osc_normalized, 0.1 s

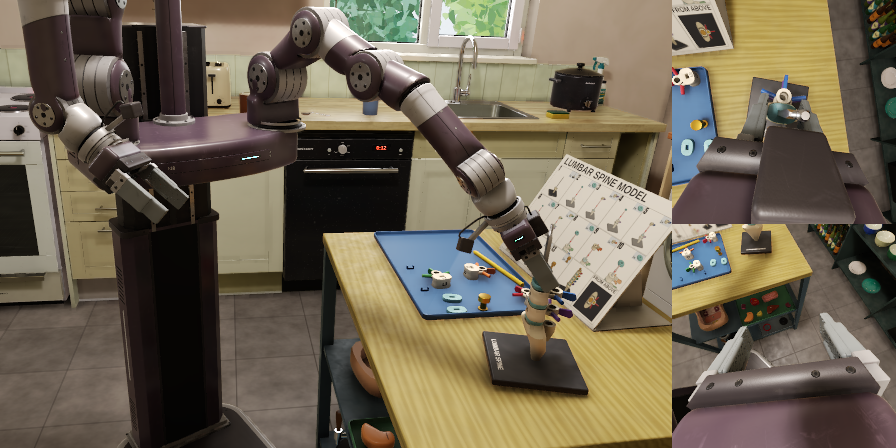R 299 -164 303, 58 53 -62, 74 -65 13, 94. L 662 372 185, 43 43 -79, 71 -70 0, 43. Base. Camera 1156 -496 627, -73 58 -36, 61 79 4

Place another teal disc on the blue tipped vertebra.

[0.000, 0.000, 0.000, 0.000, 0.000, 0.000, -1.00, 0.000, -0.002, -0.004, 0.000, 0.000, 0.000, -0.26, 0.000, 0.000, 0.000]
